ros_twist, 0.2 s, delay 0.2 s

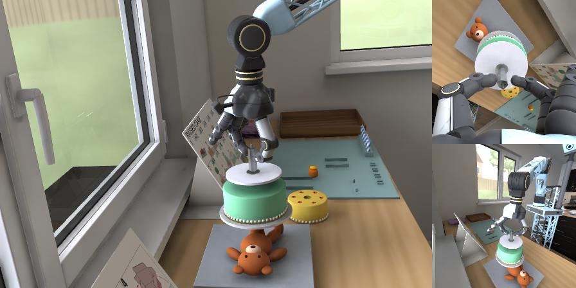R 701 553 1032, 5 -2 -100, 88 -46 5, 26, tips 0 -26 158, 30 124 158, 0 23 160, -30 124 158. Camera 235 1447 1398, 51 -81 -31, -86 -51 -9

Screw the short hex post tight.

twist: {linear: {x: 0.000, y: 0.003, z: 0.002}, angular: {x: 0.03, y: 0.01, z: 1.66}}
gripper: {position: 0.026}
thumb: {thumb_x: 0.000, thumb_y: 0.000, thumb_z: 0.000}
index: {index_x: 0.000, index_y: 0.000, index_z: 0.000}
middle: {middle_x: 0.000, middle_y: 0.000, middle_z: 0.000}
ring: {ring_x: 0.000, ring_y: 0.003, ring_z: -0.005}
